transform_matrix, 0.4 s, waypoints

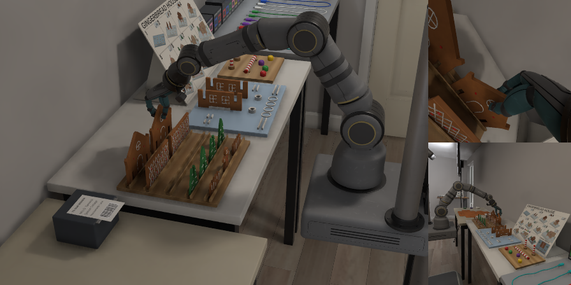R 609 -44 943, 0 -21 -98, 100 0 0, 5, tips 13 29 105, 18 48 106, 3 47 106. Base. Camera 52 1358 1734, 24 -83 -51, -96 -26 -2
matrix: 0.004 1.000 0.003 0.609 0.978 -0.003 -0.209 -0.044 -0.209 0.003 -0.978 0.943; gripper: 0.005; thumb: 0.013 0.029 0.105; index: 0.018 0.048 0.106; middle: 0.003 0.047 0.106
base: 0.000 0.000 0.000

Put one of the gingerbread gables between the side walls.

matrix: 0.004 1.000 0.002 0.608 0.978 -0.004 -0.209 -0.045 -0.209 0.003 -0.978 0.952; gripper: 0.000; thumb: 0.014 0.039 0.102; index: 0.018 0.044 0.104; middle: 0.003 0.044 0.104
